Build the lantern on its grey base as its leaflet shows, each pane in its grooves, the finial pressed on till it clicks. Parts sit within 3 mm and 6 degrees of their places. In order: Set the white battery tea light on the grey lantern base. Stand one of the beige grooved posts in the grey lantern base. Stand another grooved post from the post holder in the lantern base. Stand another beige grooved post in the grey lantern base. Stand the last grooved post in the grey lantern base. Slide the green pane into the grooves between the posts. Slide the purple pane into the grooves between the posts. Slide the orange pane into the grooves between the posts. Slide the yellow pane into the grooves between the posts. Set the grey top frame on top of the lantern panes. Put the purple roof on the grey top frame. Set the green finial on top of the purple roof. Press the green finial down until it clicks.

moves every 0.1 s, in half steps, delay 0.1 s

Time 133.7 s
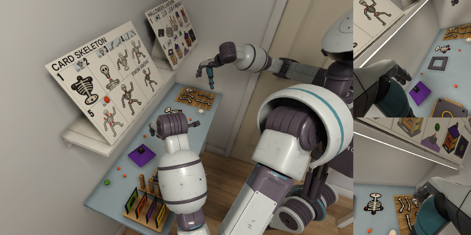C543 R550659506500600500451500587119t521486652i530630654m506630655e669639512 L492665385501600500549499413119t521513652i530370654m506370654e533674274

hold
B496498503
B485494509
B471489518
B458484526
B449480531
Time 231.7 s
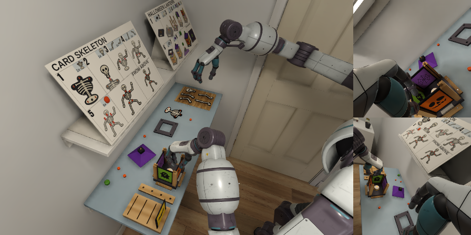C543 R543632470500600499408500462044t521525653i530590655m506591654e672609496 L508693371491598483591501459013t522459653i534425655m509425654e554678264

L468500405497498499500
L469506407
L468510409498498501500
L468510409498496501500
L468510409e551482438
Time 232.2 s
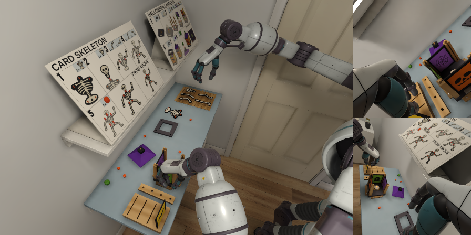C543 R543632470500600499408500462044t521525653i530590655m506591654e672609496 L500694348492598482592500461013t522459653i534425655m509425654e565670242

L469508418e546484449
L474510431
L482514455
L491516477
L498512492
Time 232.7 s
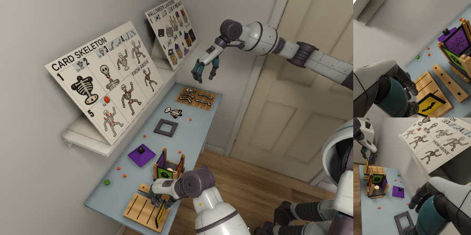C543 R543632469500600499408500462044t521525653i530590655m506591654e672609496 L494698332492598481592500461013t522459653i534425655m509425654e575668233

hold
hold
hold
L496512500499498498500
L491526501
L491536501500498500500
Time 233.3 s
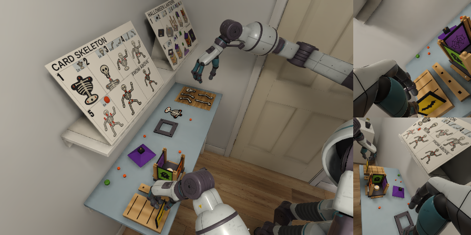C543 R543632469500600499408500462044t521525653i530590655m506591654e672609496 L493701332493598481593499462013t522459653i534425655m509425654e576669234

L496538500
L499534498
L499526498
L500514500
hold
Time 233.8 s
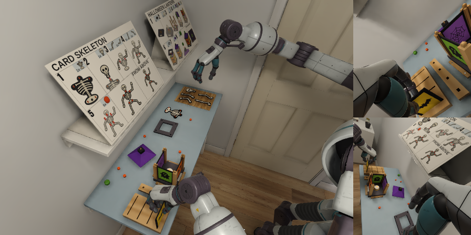C543 R543632469500600499408500462044t521525653i530590655m506591654e672609496 L492708332493598481593500463013t522459653i534425655m509425654e578672234

hold
hold
Lt500497500i500504500m500504500
Lt500496500i500505500m500505500
L500502500t500496500i500506500m500505500
Lt500496500i500506500m500505500
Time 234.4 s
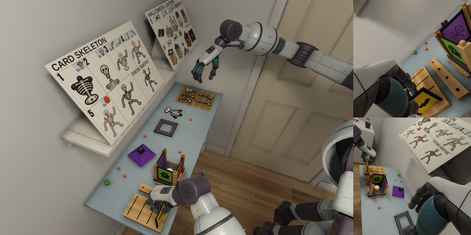C543 R543632470500600499408500462044t521525653i530590655m506591654e672609496 L492709332492598481593500463005t522455653i534430655m509430655e578672234

Lt500496500i500506500m500505500
Lt500496500m500505500
Lt500496499i499503499m499502499
Lt501487495i498506497m499505497
L500500500t502479491i497510495m499508494
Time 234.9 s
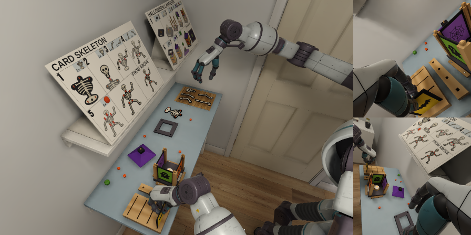C543 R543632470500600499408500462044t521525653i530590655m506591654e672609496 L493709332492598481593500463000t521453653i533434655m509434655e578672234

Lt503478491i498511495m499509494
Lt503478492i498512495m499510495
L500490500
L500476500
L501462502500502500500e484482496
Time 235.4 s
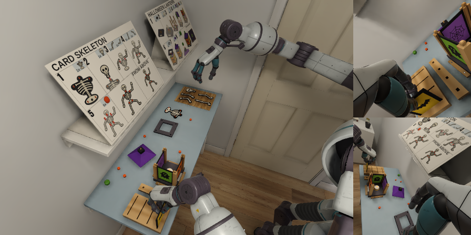C543 R543632470500600499408500462044t521525653i530590655m506591654e672609496 L492707332492598481593500463000t522452653i534434654m510434654e578671234

L502456508500506500500
L501452518500516500500
L502452527500526500500
L502450534500534500500
L504452537500538500500
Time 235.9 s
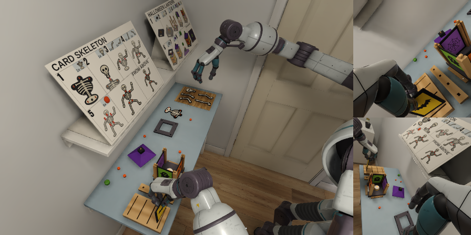C543 R543632470500600499408500462044t521525653i530590655m506591654e672609496 L493695337489598482586501450000t522452653i534435654m510434654e571664232

L505452539500538500500
L506454541500538500500
L507456542502538499500
L508460544502538499500
L509464546502538499500
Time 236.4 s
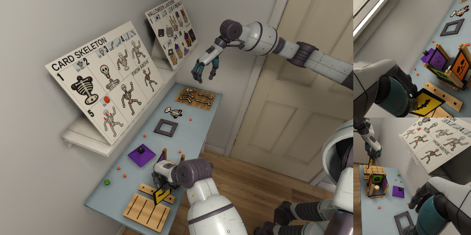C543 R543632470500600499408500462044t521525653i530590655m506591654e672609496 L494683348483598487563501423000t522452653i534435654m510434654e562654232

L510464548502538499500
L511466549502538499500
L511468549502538499500
L512470551502538499500
L512470551502538499500
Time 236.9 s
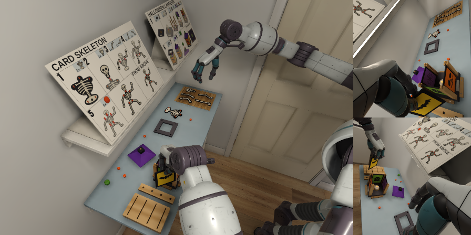C543 R543632470500600499408500462044t521525653i530590655m506591654e672609496 L497673361479598494532501405000t522452653i534435654m510434654e550642235

L513474553502538499500
L514476557502538499500
L511482561502536499500
L513486564503536498500
L511492557502532496500
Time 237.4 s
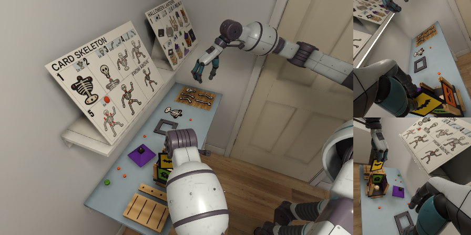C543 R543632469500600500408500462044t521525653i530590655m506591654e672609496 L501667377479598502498502400000t522452653i534435654m510434654e536622242

L507496538502520499500
L501500521502510499500
L498504508502506499500e495506508
L497502511502506499500e503594512
L504508518502508499500e500608523
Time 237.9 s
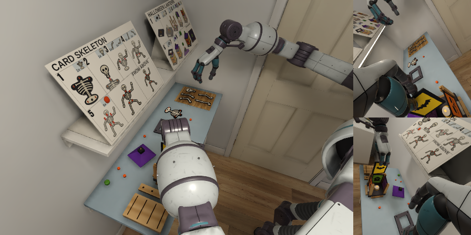C543 R543632470500600499408500462044t521525653i530590655m506591654e672609496 L503666385480598506483503401000t522452653i534435654m510434654e531614247

L504504521500508500500e497572525
L504504521500508500500e497556525
L504500521500508500500e497548525
L505504520500508500500e497552530
L507508535500514500500e493576551
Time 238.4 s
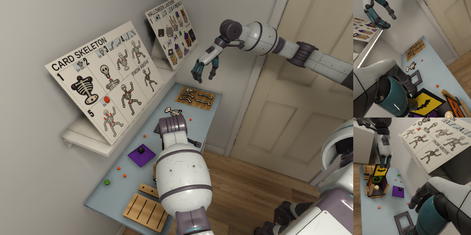C543 R543632470500600499408500462044t521525653i530590655m506591654e672609496 L503667391481598508475503403000t522452653i534435654m510434654e530630254

L511514552500522500500e488584573
L508518551500520500500
L505518535500512500500
L504514514500506500500
hold
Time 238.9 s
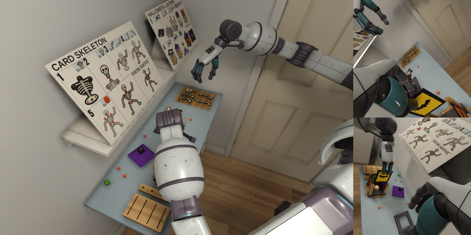C543 R543632470500600499408500462044t521525653i530590655m506591654e672609496 L506671402482598511461503408000t522452653i534435654m510434654e528644267

hold
hold
hold
hold
L499504503502498499500
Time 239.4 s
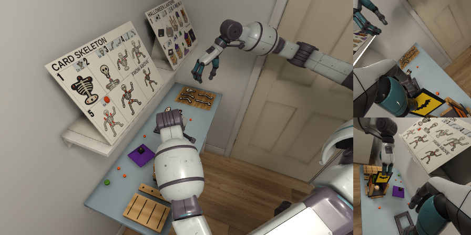C543 R543632470500600499408500462044t521525653i530590655m506591654e672609496 L506671401482598511461504408000t522452653i534435654m510434654e528644266

L499510503504496500500
L501512502
L500512500502498499500
hold
hold
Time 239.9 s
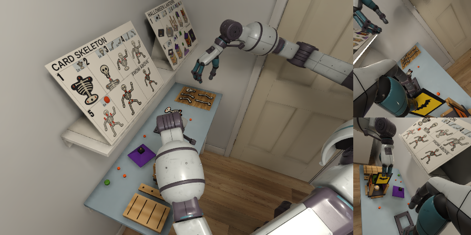C543 R543632469500600499408500462044t521525653i530590655m506591654e672609496 L506674402483598513463506407000t522452653i534435654m510434654e529645265

L501500502
hold
hold
L500504500
L499506498
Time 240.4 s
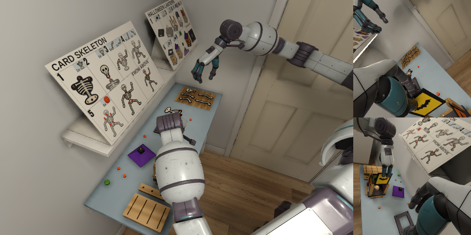C543 R543632470500600499408500462044t521525653i530590655m506591654e672609496 L506674402483598513463506407000t522452653i534435654m510434654e529645266

L500508500
L500508500
L500510500
L500508500
L500506500
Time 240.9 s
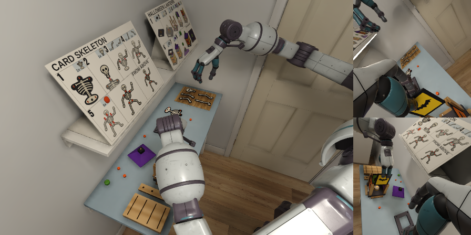C543 R543632470500600499408500462044t521525653i530590655m506591654e672609496 L506676402483598513463506407000t522452653i534435654m510434654e530646265

hold
hold
hold
L500516500t504478492
L500534500
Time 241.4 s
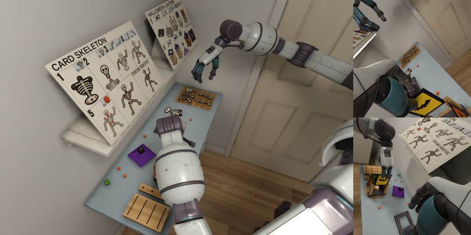C543 R543632470500600499408500462044t521525653i530590655m506591654e672609496 L506678402483598513463506407000t522452653i534435654m510434654e530646265

L500550500
L500554500
L500558500
L499558498
L499558498
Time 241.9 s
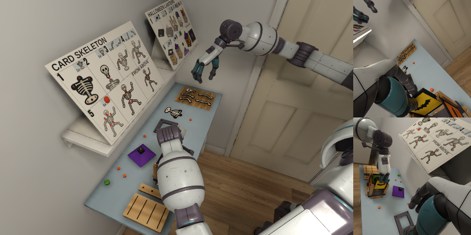C543 R543632470500600499408500462044t521525653i530590655m506591654e672609496 L506692402483598513463506407000t522452653i534434654m510433654e533652264

L500556500
L500544500
L500534500
L500524500
L500516500
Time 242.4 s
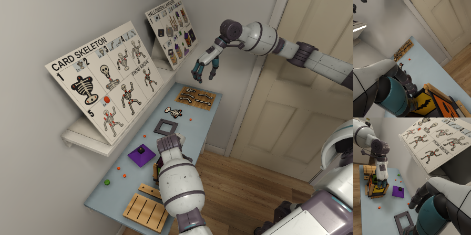C543 R543632470500600499408500462044t521525653i530590655m506591654e672609496 L506704402483598513463506407000t522452653i534434654m510433654e536656265

L500508500
hold
hold
hold
Lt502489497i498506498m499506498
Lt499500500i500501500m500501500
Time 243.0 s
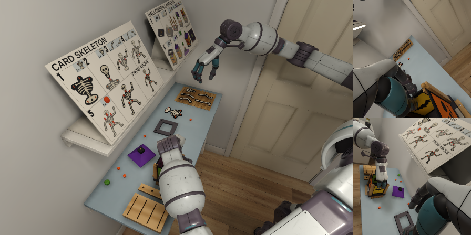C543 R543632470500600499408500462044t521525653i530590655m506591654e672609496 L506705402483598513463506407000t522452653i534434655m510433654e536656265

Lt500501500i500499500m500499500
hold
Lt500500499i500499499m500499499
L500500500i500499500m500499500
Lt500504500i500495500m500495500
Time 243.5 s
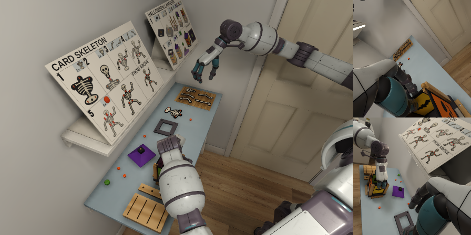C543 R543632470500600499408500462044t521525653i530590655m506591654e672609496 L506705402483598513463506407001t522454653i535432654m510432654e536656265

Lt500507500i499493500m500493500
Lt500505501m499495500
Lt500501500
L500492500
L500480500t500499500
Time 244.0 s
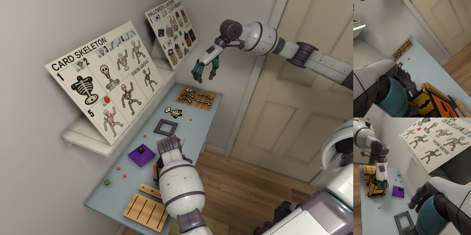C543 R543632470500600499408500462044t521525653i530590655m506591654e672609496 L506704402483598513463506407013t522459653i534425654m509425654e536656265

L500466500
L500456500
L500454500
L500464500
L500478500
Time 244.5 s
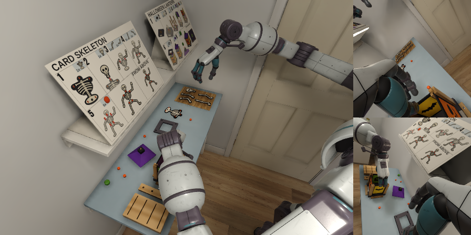C543 R543632470500600499408500462044t521525653i530590655m506591654e672609496 L506694402483598513463506407013t522459653i534425654m509425654e533652264

hold
hold
hold
Lt500502500i500497501m500501500
Lt499513503i499484504m499508493
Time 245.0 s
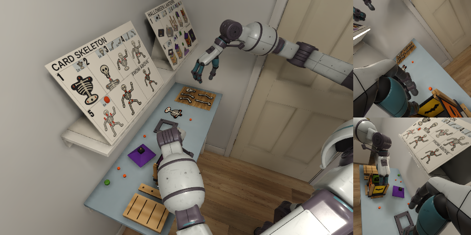C543 R543632470500600499408500462044t521525653i530590655m506591654e672609496 L506693402483598513463506407013t522459653i534425655m509425655e533651264

Lt499532503i495465503m498521470
Lt500544500i491457499m499518452
Lt501538497i492464495m500509452
Lt501525495i493480494m501501474
Li496492497m501501490
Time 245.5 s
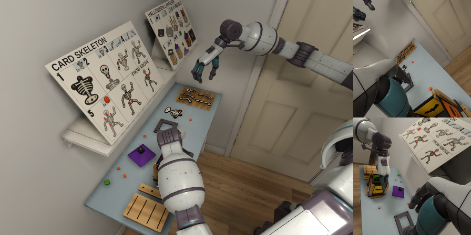C543 R543632470500600499408500462044t521525653i530590655m506591654e672609496 L506693402483598513463506407078t522509653i524374654m508446597e533652264

Lm501499496
hold
Lt500495501i500501500m500499498
L501500513500494500500t500490501i500505501
L500504531500488500500t500488501i500507501
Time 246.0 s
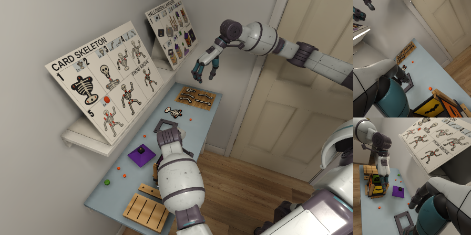C543 R543632469500600499408500462044t521525653i530590655m506591654e672609496 L506693403483598513465506407076t522508653i522377655m508446593e533652265

L499508552499480498500t499489501i499506500
L496510570498472497500t499490500i499506498
L497516579498466497500t500489500
L498518581498464497500t500490499i500502498
L499522575498462497500t501490494i500503499
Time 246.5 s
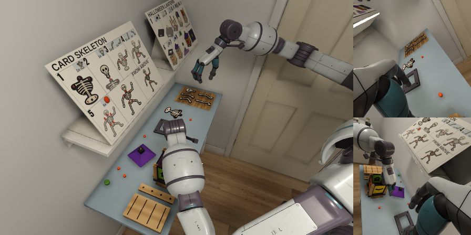C543 R543632470500600499408500462044t521525653i530590655m506591654e672609496 L505696420484599506490504401053t521491653i521388655m508446593e533664283

L499524568501462497500t502489486i500507500
L500526561501462497500t502490483i500510495
L499528557501462497500i501510490
L498530555501462497500t501494493i502509485
L499534552501460497500t501495497i503508486
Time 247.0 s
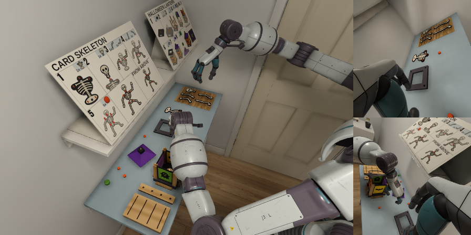C543 R543632469500600499408500462044t521525653i530590655m506591654e672609496 L505703437488599500525503403031t524476635i523404644m508446593e537676302

L501532551501460497500t500498498i501502494
L500532549501462497500t500495498i500502502m500500498
L500532549501462497500t500503500i500501498m500500499
L499532548501462497500t500500501i501504497m500500501
L497532549502462499500m500500501
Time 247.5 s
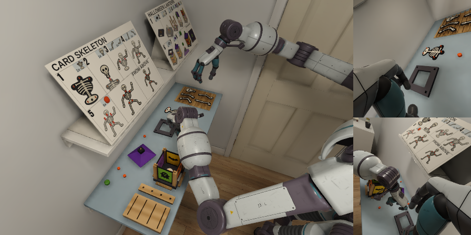C543 R543632470500600499408500462044t521525653i530590655m506591654e672609496 L505712450494600497558501419026t524474633i524409636m508446592e545686321

L498532550502462499500t500499500i500499500
L501534548503462498500t501492498i501505498m500500497
L500534547503462498500t500501500i500501500m500499500
L499534545502460499500t500502500m500500501
L500532547502462499500t500503501
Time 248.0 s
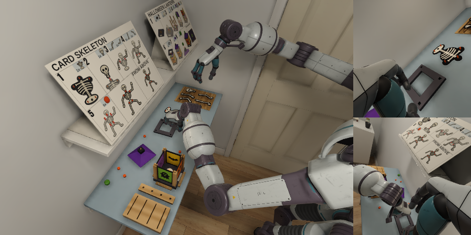C543 R543632470500600499408500462044t521525653i530590655m506591654e672609496 L505720464498600498583500444023t524472633i525412635m508445593e555691340

L502532541503464498500
L501528537504468500500
L499526526503476501500
L499526514501486502500
L501520506500492500500
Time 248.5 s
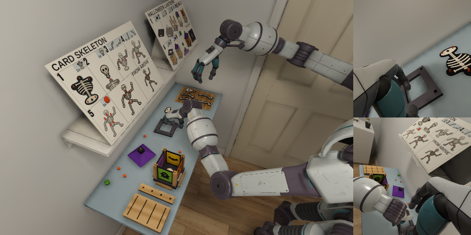C543 R543632470500600499408500462044t521525653i530590655m506591654e672609496 L505728473500600500594500467023t524472633i525411636m508446593e562692353

hold
L500500500
hold
L500502500
L501512502
L503528505500502500500
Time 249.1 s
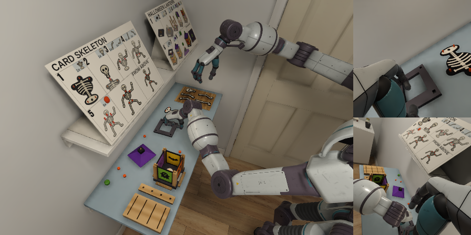C543 R543632470500600499408500462044t521525653i530590655m506591654e672609496 L505728473500600500595500468023t524472633i525411636m508446593e563692354

L502536503
L501534502
L500522500
hold
hold
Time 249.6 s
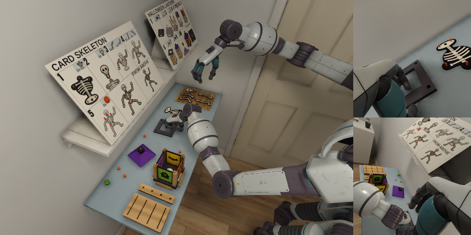C543 R543632470500600499408500462044t521525653i530590655m506591654e672609496 L506736473501600500594499467023t524472633i525411636m508446593e565693354

hold
L500504500
L500508500
L500508500
L500508500
